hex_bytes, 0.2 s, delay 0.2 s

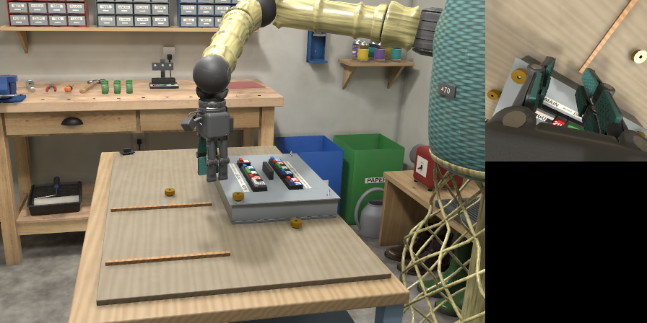R -65 407 1189, 1 100 -1, -45 1 89, 44. Base. Camera 528, 1 31 95, 100 -2 0

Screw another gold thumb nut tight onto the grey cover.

819A417FF8037F94449C3800800800
